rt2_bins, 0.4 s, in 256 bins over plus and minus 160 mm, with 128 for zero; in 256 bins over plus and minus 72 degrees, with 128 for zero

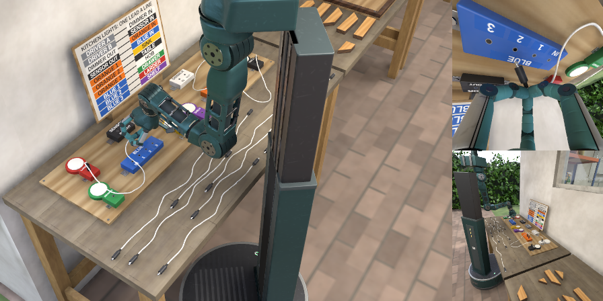R 387 -237 88, 57 5 -82, 54 72 43, 0, tips 0 -5 137, 7 4 138, -7 4 137. Base. Camera 185 1076 1346, -7 -70 -71, -100 9 1

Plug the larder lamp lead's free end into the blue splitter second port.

0 120 129 120 129 128 127 245 128 128 128 128 128 128 128 128 128 128 128 128
